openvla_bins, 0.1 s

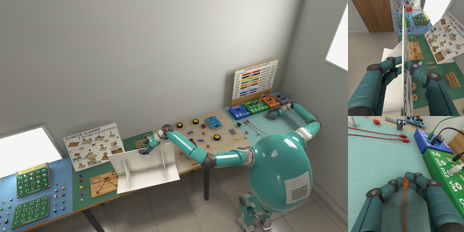R 890 3 2115, -81 45 37, -25 -84 48, 5, tips 0 -13 146, 12 6 147, -12 12 148. L -208 221 1432, -72 59 36, -16 -65 74, 0, tips 0 5 145, 12 -11 145, -12 -6 145. Base. Camera 2305, -8 -75 -66

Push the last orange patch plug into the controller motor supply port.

128 128 128 128 128 128 0 128 137 122 128 121 124 128 121 125 128 128 128 128 128 128 0 128 128 128 128 128 128 128 128 128 128 128 128
